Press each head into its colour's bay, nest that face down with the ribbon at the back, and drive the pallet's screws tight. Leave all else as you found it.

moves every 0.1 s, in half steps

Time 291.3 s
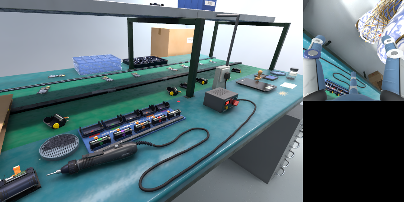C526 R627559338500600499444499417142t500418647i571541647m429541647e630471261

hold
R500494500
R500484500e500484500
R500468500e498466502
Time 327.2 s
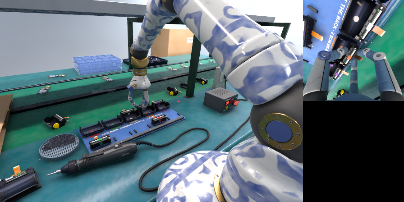C526 R488589417502600493441507581026t500475647i515511645m484511645e515483358

Rm493502501
Ri505501501
R504488498502500500500
R514470493504500502500t500500501m499500501
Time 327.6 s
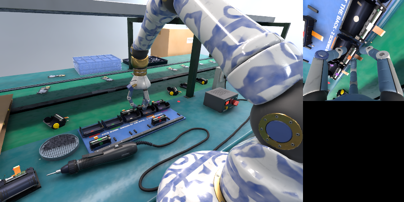C526 R488589417502600494441506581037t500473646i522513646m478513646e516482358

R521468487508500503500
R527488484510500503500
R523510486508500503500
R513518491
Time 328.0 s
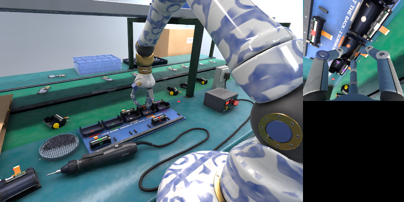C526 R493586414500600500441500581037t500473647i523513646m477513647e519475354

R506518496
R502522496m499500500
R502526496i501500501
R504526496
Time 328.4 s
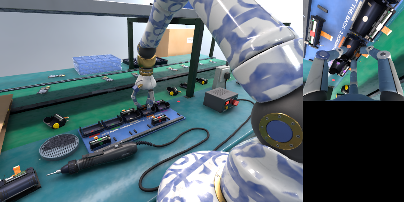C526 R493587414498600502441497581038t500473647i523514645m477514646e519474353

R504526496
R504526496m499499502
Rm498499502
Ri501499503
Rm498498503
hold
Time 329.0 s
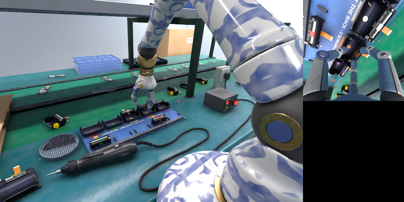C526 R494587414498600503441496581038t500473647i523514646m477514646e520474353

Ri501499503
R502514496
R502494496m497498502
R509480483
R523472458i502499501
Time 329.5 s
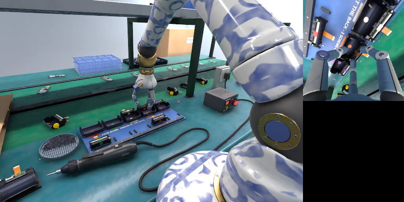C526 R494585412499600501441499581039t500473647i524513648m475513648e520472352

R534478438i500500499m501501499
R537494431
R534504438
R530506446i500500499
